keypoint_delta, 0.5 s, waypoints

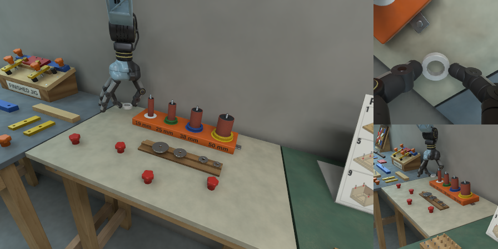R -216 334 730, 1 100 0, -88 1 -47, 36, tips 0 -31 176, 30 98 175, 0 28 178, -30 97 175. Camera 384, 6 49 87, 99 -12 0

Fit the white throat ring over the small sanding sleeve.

R561410468486500492513499506t500507498i500497502m500490497r500497501
